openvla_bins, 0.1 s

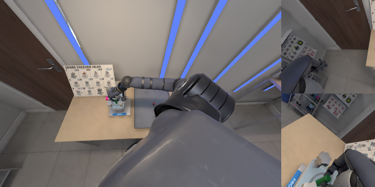R -190 53 706, -4 56 83, -100 2 -6, 2, tips 14 34 124, 16 57 125, 7 45 63, -10 43 56, -22 42 51. L -571 280 131, 0 55 83, 74 56 -37, 96, tips 15 12 123, 21 -106 124, 4 -106 125, -13 -107 122, -28 -104 102. Base. Head -48 56. Camera 800, 0 -55 -83

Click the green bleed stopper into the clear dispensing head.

128 127 126 128 128 128 0 128 128 128 128 128 128 128 128 128 128 128 128 128 128 128 128 128 128 128 128 128 255 128 128 128 128 128 128 128 128 128 128 128 128 128 128 128 128 128 128 128 128
